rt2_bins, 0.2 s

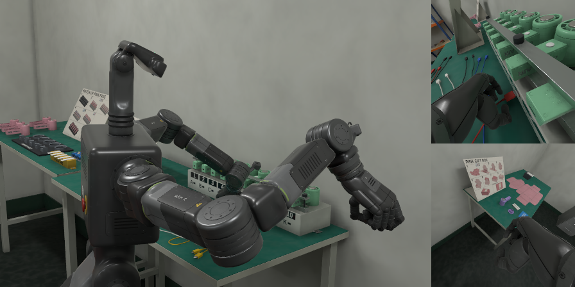R 471 -432 323, 15 25 -96, 65 -76 -10, 14, tips 17 27 106, 17 67 108, 6 44 75, -10 40 66, -22 39 60. L 497 497 20, 32 12 -94, 35 -94 0, 13, tips 17 -27 107, 17 -67 107, 6 -43 74, -10 -40 66, -22 -39 59. Base. Camera -175 -1370 776, 29 92 -25, 95 -30 1

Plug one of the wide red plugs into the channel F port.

0 128 128 128 128 128 128 218 128 128 128 128 128 128 128 128 128 128 128 128 128 128 128 129 128 127 128 128 129 219 128 128 128 128 128 128 128 128 128 128 128 128 128 128 128 128 128 128
